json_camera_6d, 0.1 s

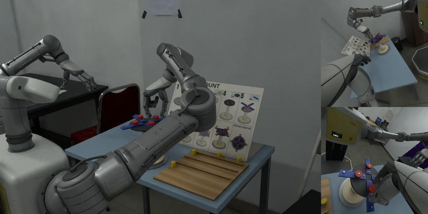R -18 27 1265, 6 94 33, -100 5 3, 18, tips 15 27 134, 17 75 136, 7 47 80, -11 44 71. L -393 -71 1482, 5 95 31, -92 -8 37, 104, tips 6 35 118, 25 -136 118, 7 -137 118, -12 -138 114. Base. Camera 611, -5 -95 -31
{"right": {"position": [-0.018, 0.027, 1.265], "rotation": [-0.009, 0.327, -0.945, -0.998, 0.051, 0.027], "gripper": 0.018, "thumb": [0.015, 0.027, 0.134], "index": [0.017, 0.075, 0.136], "middle": [0.007, 0.047, 0.080], "ring": [-0.011, 0.044, 0.071]}, "left": {"position": [-0.393, -0.071, 1.482], "rotation": [-0.377, 0.303, -0.875, -0.925, -0.076, 0.373], "gripper": 0.104, "thumb": [0.006, 0.035, 0.118], "index": [0.025, -0.136, 0.118], "middle": [0.007, -0.137, 0.118], "ring": [-0.012, -0.138, 0.114]}, "base": [0.000, 0.000, 0.000]}

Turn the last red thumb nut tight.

{"right": {"position": [-0.020, 0.031, 1.266], "rotation": [0.390, 0.267, -0.881, -0.920, 0.162, -0.357], "gripper": 0.011, "thumb": [0.016, 0.032, 0.134], "index": [0.017, 0.069, 0.136], "middle": [0.007, 0.047, 0.080], "ring": [-0.011, 0.044, 0.071]}, "left": {"position": [-0.394, -0.071, 1.482], "rotation": [-0.377, 0.303, -0.875, -0.925, -0.075, 0.373], "gripper": 0.104, "thumb": [0.006, 0.035, 0.117], "index": [0.024, -0.136, 0.118], "middle": [0.007, -0.137, 0.118], "ring": [-0.012, -0.138, 0.114]}, "base": [0.000, 0.000, 0.000]}
